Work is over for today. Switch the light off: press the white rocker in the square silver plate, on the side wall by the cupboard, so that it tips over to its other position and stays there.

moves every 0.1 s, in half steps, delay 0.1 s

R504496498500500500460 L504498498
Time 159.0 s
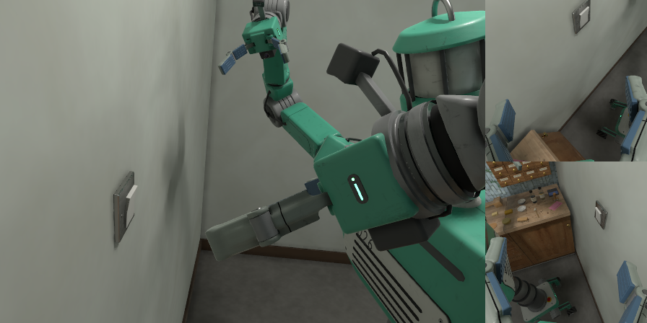C523 R506534452482546413412532535116e536577544 L509544324440565548564502577116e601540245

R499502488502506502460
R493512470504512504460
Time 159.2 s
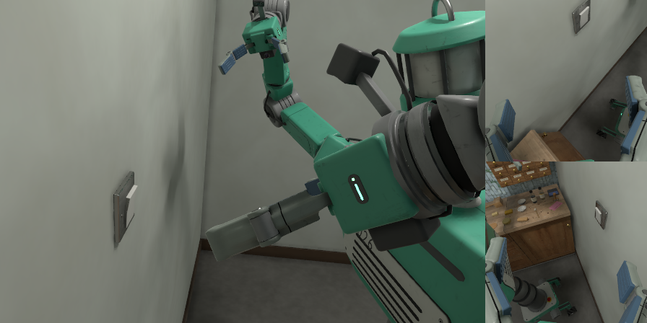C523 R506534452482546413412532535116e536577544 L509544324440565548564502577116e601540245

R488520453508518505500e492484495
R483526443510522505460e489474491 L502498498
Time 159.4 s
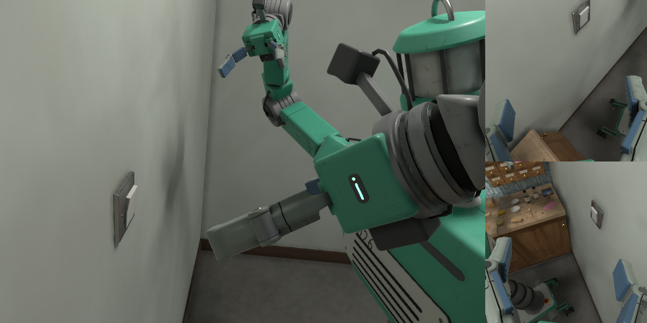C523 R504536448477547415414530541099e535576543 L510544324440565548564502577116e601540245

R481530441511524507460
R481534441511524507460
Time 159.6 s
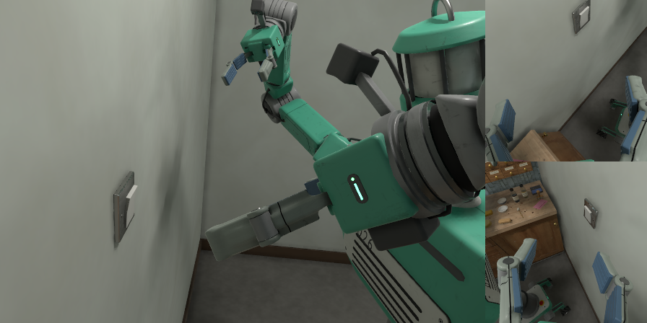C523 R501540441466551421418526551056e533572541 L509544324440565548564502577116e601540245

R481534441511524507460
R481534439509522507469
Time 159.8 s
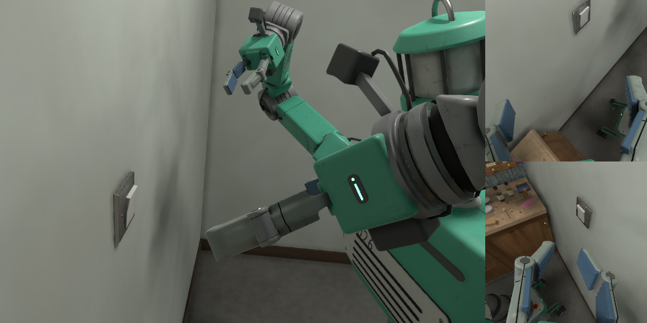C523 R499544435458553426422521559016e529569539 L509544324441565548564502577116e601540245

R483534441509520507500
R483536443509520507500
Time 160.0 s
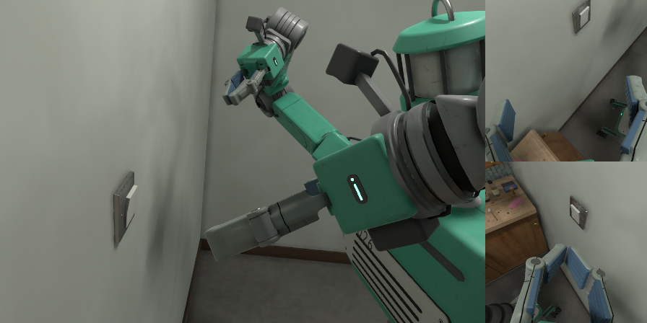C523 R497547430453554430425519564000e527568537 L509544324441565548564502577116e601540245

R483536443507520507500
R481536443507520507500
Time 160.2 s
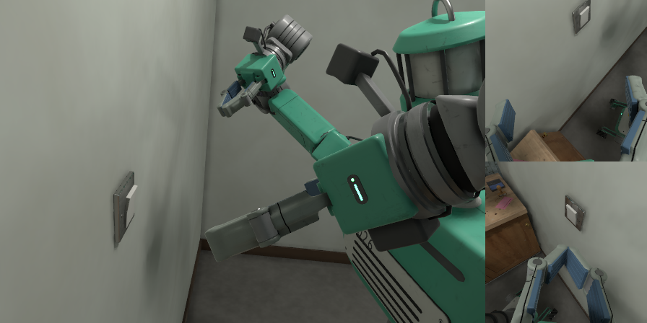C523 R495551424447555435430515570000e523564533 L509544323440565548564502577116e601540245

R481536443507520507500e451468444
R481536443505520510500e448472438
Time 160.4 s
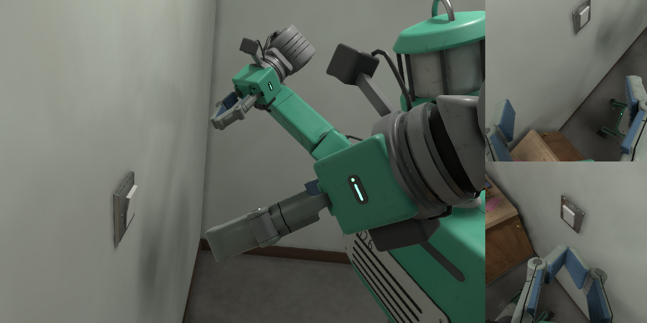C523 R492555418441555441435511575000e519560528 L509544323440565548564502577116e601540245

R481536445503522510500e450472432
R481536445503522510500
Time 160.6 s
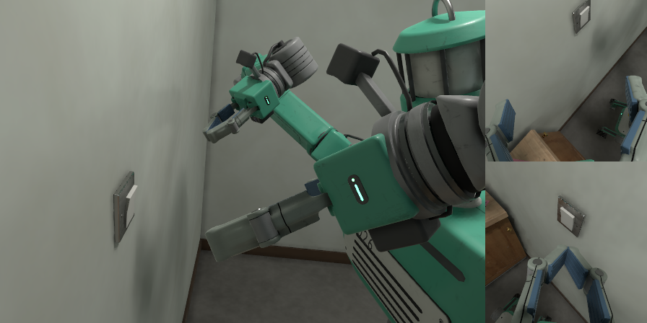C523 R489561410433553448442507581000e511556518 L509544323440565548564502577116e601540245

R479536446503522512500
R477538448501522512500
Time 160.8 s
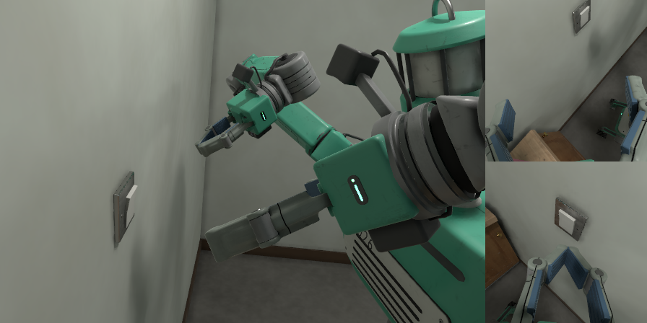C523 R487564406429552453447505585000e508554514 L509544323440565548564502577116e601540245

R475540448501522512500
R473540448499524514500e457490403
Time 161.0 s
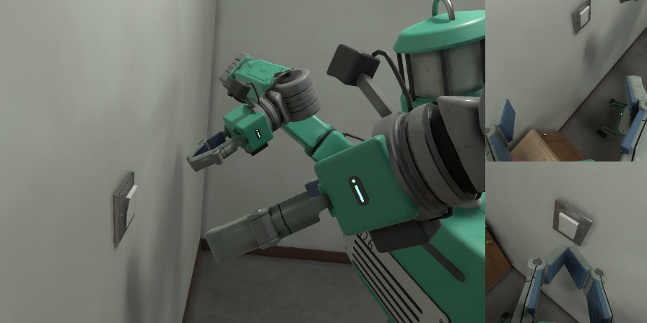C523 R485568400423549459454502589000e504551505 L509544323440565548564502577116e601540245

R474540452499524514500e461496401
R472538456497524514500e468500406
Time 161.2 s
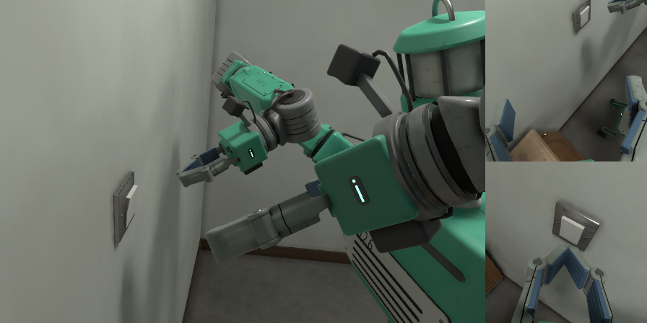C523 R481573394417545466462500593000e499549495 L509544323440565548564502577116e601540245

R475532466497520514500e477502422
R484524475499514510500e485506439
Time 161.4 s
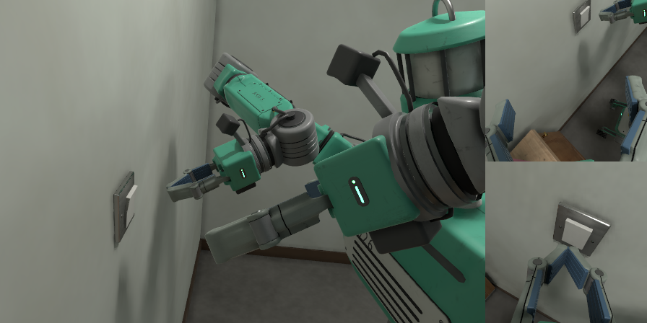C523 R478578388412539474472499596000e495549481 L509544323441565548564502577116e601540245

R491514489499510506500
R498504498
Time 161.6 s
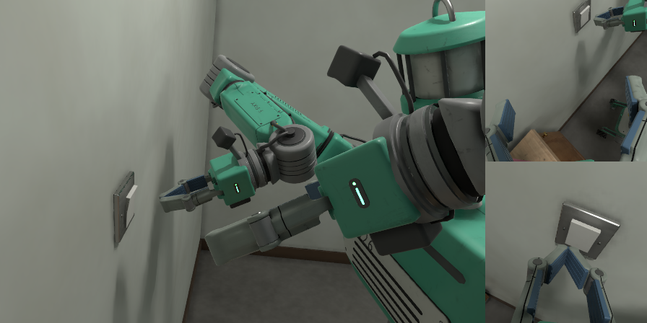C523 R476580386410537477475499597000e494549478 L509544323440564548564502577116e601540245

hold
hold
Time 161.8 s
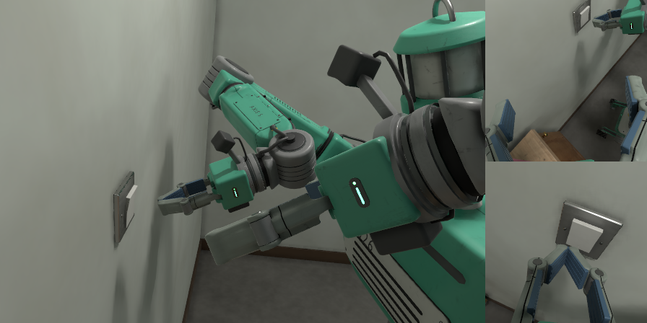C523 R476580386410537478476499597000e494549476 L510544323440564548564502577116e601540245

hold
hold
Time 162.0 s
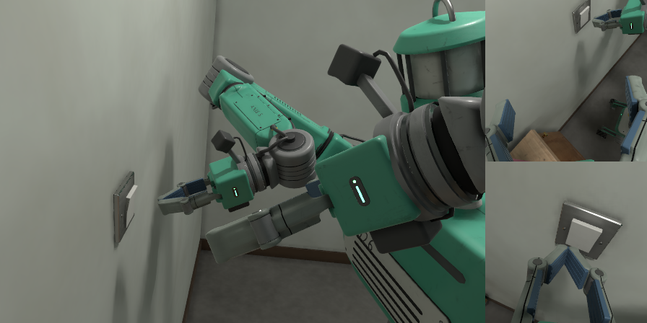C523 R476580386410537478476499597000e494549476 L510544323440564548564502577116e601540245

hold
R503494506
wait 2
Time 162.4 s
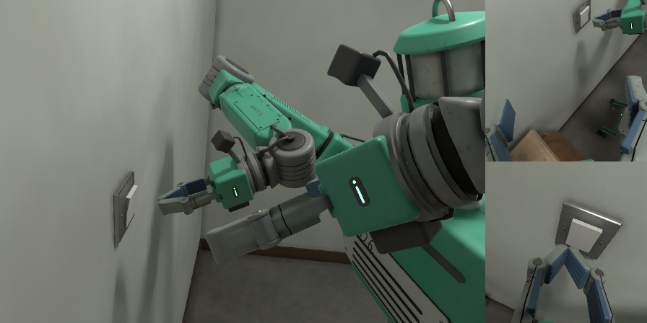C523 R476580387410537478476499597000e494549477 L510544323440564548564502577116e601540245

hold
R490500505
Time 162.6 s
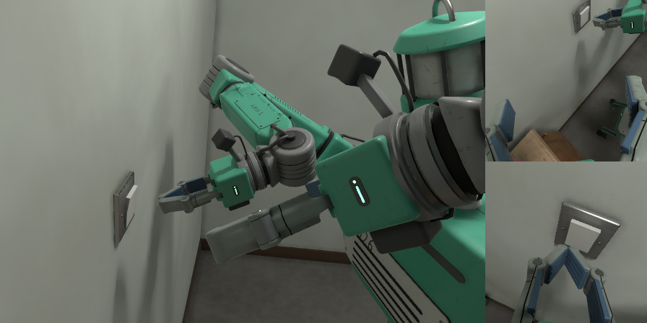C523 R476580387410537478476499597000e494549477 L510544323440564548564502577116e601540245

R478502506
R468502507
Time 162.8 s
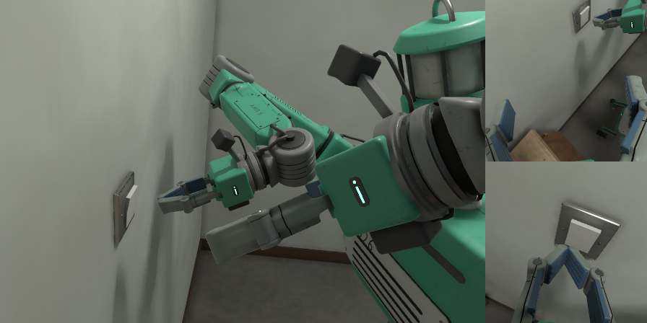C523 R475580387410537478476499597000e494549477 L510544323440564548564502577116e601540245

R468502507
R474500506e495516510
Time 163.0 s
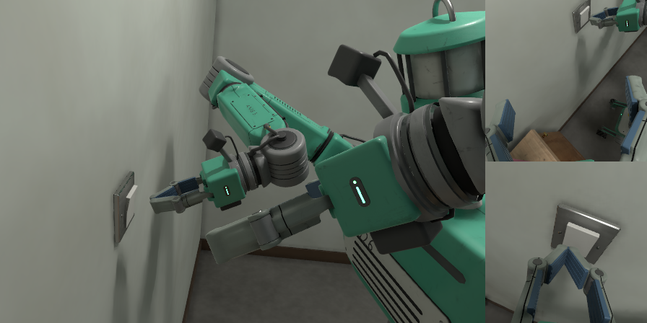C523 R472580387410537478476499597000e494550479 L510544323440564548564502577116e601540245

R478498504
R484498503
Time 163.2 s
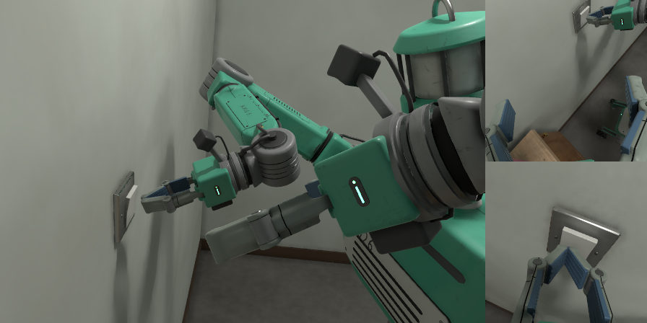C523 R468581388410537478476499597000e493552481 L510544323440564548564502577116e601540245

R488498503
R492496503
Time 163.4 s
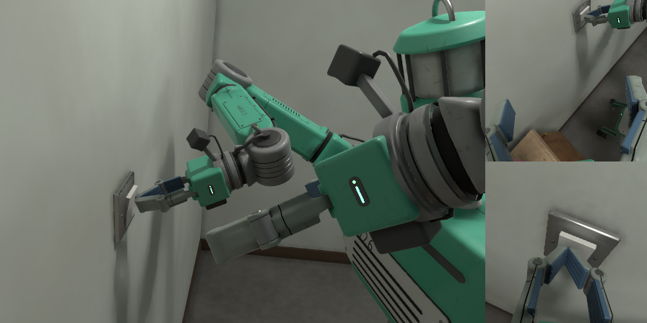C523 R467581388410537478476499597000e493552481 L509544323440564548564502577116e601540245

R492496503
R494498503
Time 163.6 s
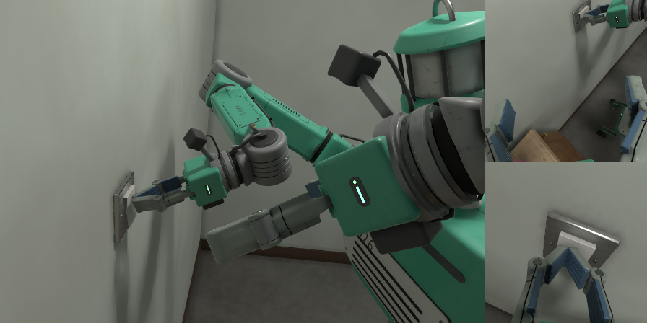C523 R465581388410537478476499597000e493552481 L510544323440564548564502577116e601540245

R498498504
R510498503
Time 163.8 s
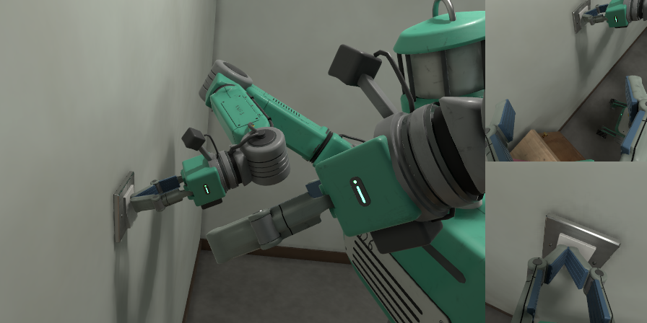C523 R465581388410537478476499597000e493552482 L510544323440564548564502577116e601540245

R526498504
R540496502e499496486
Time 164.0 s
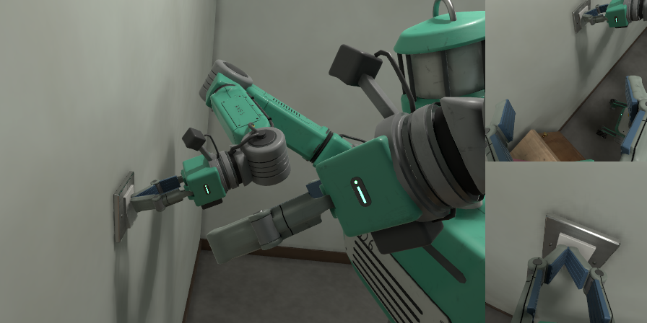C523 R466581388410537478476499597000e494552481 L509544323440564548564502577116e601540245

R546496502e498496482
R538498503e501494484
